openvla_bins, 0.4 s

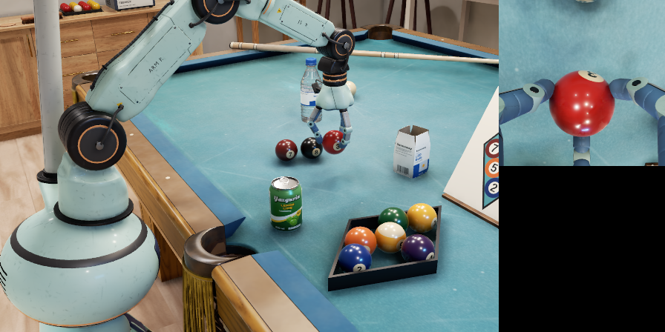R 222 -72 1436, 6 90 43, 99 -2 -10, 57, tips 0 -37 146, 32 18 146, -31 18 146. Base. Camera 664, -6 -90 -42

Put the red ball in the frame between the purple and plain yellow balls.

149 135 60 129 139 133 76 128 128 128 128 128 128 128 128 128 128 128 128
